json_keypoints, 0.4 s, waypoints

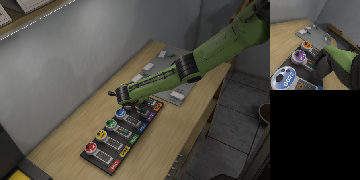R 337 -510 57, 0 0 -100, -86 -52 0, 23, tips 15 28 124, 24 66 126, 6 66 126, -10 40 66. Base. Camera 603 194 918, -25 -68 -70, -92 39 -5
{"arm": {"points": [337.1, -509.4, 177.3, 355.8, -498.7, 57.3, 319.1, -520.8, 57.3], "thumb": [15.0, 28.1, 124.5], "index": [23.8, 65.8, 125.8], "middle": [6.1, 66.2, 125.9], "ring": [-9.8, 40.2, 65.6]}, "base": [0.0, 0.0, 0.000]}

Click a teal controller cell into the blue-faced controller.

{"arm": {"points": [339.2, -511.0, 190.2, 358.3, -499.7, 70.3, 320.9, -522.2, 70.1], "thumb": [15.0, 28.2, 124.4], "index": [23.4, 65.9, 125.2], "middle": [6.2, 65.6, 125.2], "ring": [-9.8, 40.2, 65.7]}, "base": [0.9, 0.0, 0.000]}
